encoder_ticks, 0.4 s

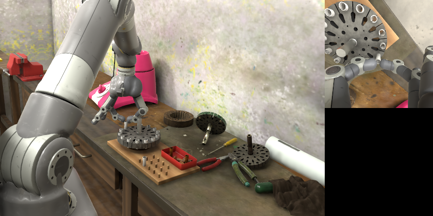R joints -40 40 20 84 -34 69 -99, 426 508 83, 0 0 -100, -81 58 0, 5, tips 0 -17 159, 30 106 172, 0 12 160, -30 96 176. Torso joints 632. Camera -4 -672 611, 41 84 -35, 91 -42 5
1588,2503,2280,2999,1661,2838,918,5,0,-17,159,30,106,172,0,12,160,-30,96,176,632

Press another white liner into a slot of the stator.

1588,2511,2279,3004,1662,2822,925,0,0,-11,155,30,108,171,0,4,156,-30,96,176,632
